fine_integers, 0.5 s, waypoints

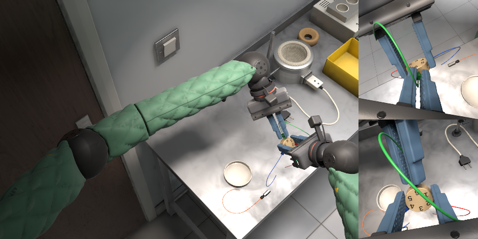R 712 -397 189, 56 45 -70, 63 -77 1, 39. L 734 -378 208, -55 -45 -70, -20 89 -42, 7. Camera 158 -187 1190, 52 9 -85, 8 -100 -6
71190,-39710,18944,-25248,-9043,-10654,3884,73353,-37821,20840,726,-24394,6252,740

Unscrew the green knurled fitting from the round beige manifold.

71176,-39737,18985,-25250,-9028,-10668,2944,73383,-37789,20844,12493,-19931,1239,34
